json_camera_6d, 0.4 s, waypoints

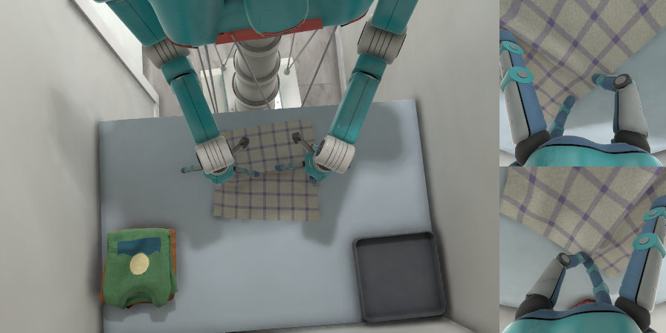R -79 18 1097, -1 20 98, -5 98 -21, 0, tips 0 -1 122, 98 0 107, 0 7 124, -98 0 106. L 171 2 1108, -8 14 99, -3 -99 13, 40, tips 0 27 123, 97 0 108, 0 -26 123, -96 0 108. Base. Camera 1932, 0 -13 -99
{"right": {"position": [-0.079, 0.018, 1.097], "rotation": [0.999, 0.053, -0.003, -0.052, 0.977, -0.205], "gripper": 0.000, "thumb": [0.000, -0.001, 0.122], "index": [0.098, 0.000, 0.107], "middle": [0.000, 0.007, 0.124], "ring": [-0.098, 0.000, 0.106]}, "left": {"position": [0.171, 0.002, 1.108], "rotation": [-0.996, 0.020, -0.086, -0.031, -0.990, 0.134], "gripper": 0.040, "thumb": [0.000, 0.027, 0.123], "index": [0.097, 0.000, 0.108], "middle": [0.000, -0.026, 0.123], "ring": [-0.096, 0.000, 0.108]}, "base": [0.000, 0.000, 0.000]}

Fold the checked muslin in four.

{"right": {"position": [-0.079, 0.018, 1.097], "rotation": [0.999, 0.053, -0.003, -0.052, 0.980, -0.192], "gripper": 0.000, "thumb": [0.000, 0.029, 0.092], "index": [0.099, 0.000, 0.106], "middle": [0.000, -0.037, 0.074], "ring": [-0.098, 0.000, 0.106]}, "left": {"position": [0.165, 0.006, 1.123], "rotation": [-0.997, 0.014, -0.079, -0.025, -0.989, 0.144], "gripper": 0.039, "thumb": [0.000, 0.027, 0.123], "index": [0.096, 0.000, 0.109], "middle": [0.000, -0.026, 0.123], "ring": [-0.096, 0.000, 0.109]}, "base": [0.000, 0.000, 0.001]}
